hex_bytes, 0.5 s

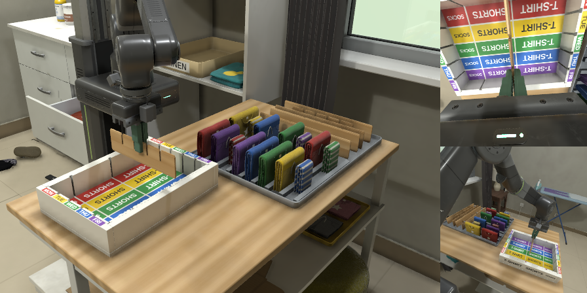R -183 484 950, 0 100 0, 63 0 77, 3. Base. Camera 638, 0 45 89, 100 -1 0

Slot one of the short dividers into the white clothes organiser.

9402FB8D17FE7F57F0FEE800800800
